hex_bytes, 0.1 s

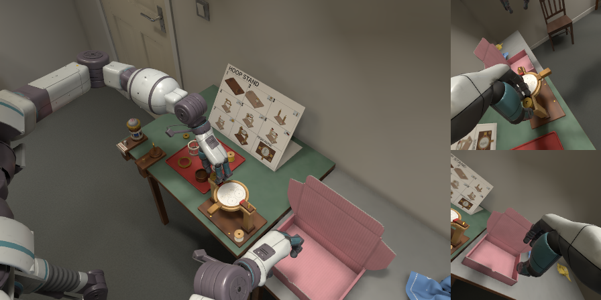R 110 841 369, 31 94 15, 70 -33 64, 56, tips 21 20 153, 30 96 155, 6 96 154. L -66 980 753, -1 100 0, -73 -1 69, 33, tips 21 -31 153, 34 -85 155, 9 -84 155. Base. Camera 1164, -2 75 66, 100 3 0

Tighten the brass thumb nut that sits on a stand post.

80080080080080080088E800800800800800800800800800800800800807802639B81800800800800800800800800800800800800
